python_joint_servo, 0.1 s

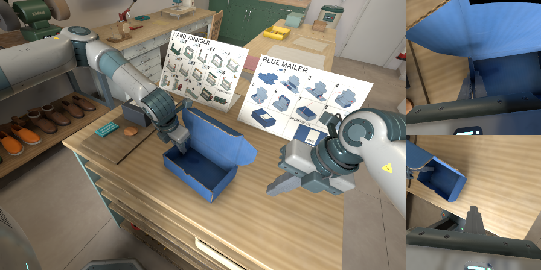R joints 94 60 -86 109 -74 82 -153, 558 -284 152, 0 31 -95, 37 -88 -29, 0. L joints 89 25 -102 117 -115 81 -84, 578 60 23, 32 1 -95, 0 -100 0, 9. Torso joints 710. Base. Camera 231 -298 576, 58 44 -69, 65 -76 6
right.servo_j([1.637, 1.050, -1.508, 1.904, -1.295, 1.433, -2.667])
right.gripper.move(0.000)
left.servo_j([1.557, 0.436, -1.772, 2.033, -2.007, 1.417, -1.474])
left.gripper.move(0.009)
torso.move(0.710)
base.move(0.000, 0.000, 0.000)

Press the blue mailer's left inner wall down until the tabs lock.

right.servo_j([1.637, 1.049, -1.507, 1.903, -1.295, 1.434, -2.667])
left.servo_j([1.557, 0.440, -1.770, 2.033, -1.999, 1.413, -1.479])
left.gripper.move(0.049)
